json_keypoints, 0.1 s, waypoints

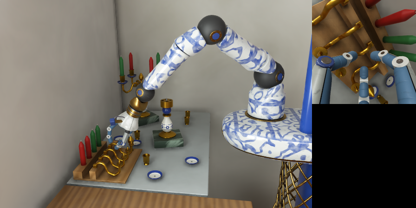R 649 175 895, 51 1 -86, 44 -86 25, 30, tips 0 -23 146, 20 11 147, -20 12 147. Base. Camera 258 1178 1395, 21 -93 -30, -98 -21 -3
{"arm": {"points": [587.7, 173.9, 997.9, 638.4, 196.4, 888.6, 660.1, 153.6, 901.2], "thumb": [0.0, -22.7, 146.5], "index": [19.5, 11.5, 146.6], "middle": [-19.8, 11.5, 146.7]}, "base": [0.0, 0.0, 0.000]}

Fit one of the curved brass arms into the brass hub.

{"arm": {"points": [607.4, 178.3, 980.8, 657.3, 200.9, 871.1, 679.9, 158.0, 884.1], "thumb": [0.0, -23.3, 147.2], "index": [19.8, 11.8, 146.7], "middle": [-20.4, 11.8, 147.1]}, "base": [0.5, -0.4, 0.001]}
